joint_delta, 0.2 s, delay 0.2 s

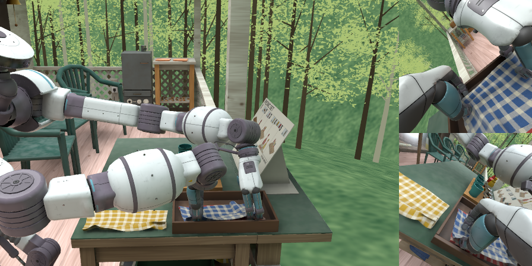R joints 116 26 -76 68 114 -81 -69, 835 -28 38, -1 2 -100, -32 95 2, 21, tips 21 37 153, 30 78 154, 6 78 154. L joints 115 18 -69 53 89 -65 -46, 999 31 42, 15 7 -99, -32 95 2, 20, tips 21 -37 154, 30 -78 155, 6 -78 154. Torso joints 288. Base. Camera 1104 -1004 633, -24 92 -31, 97 26 1

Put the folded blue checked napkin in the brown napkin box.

R509500507502502490509500t500500500i500500500m500501500 L510499505501500488505499t500499500i500500500m500499500 B500500500
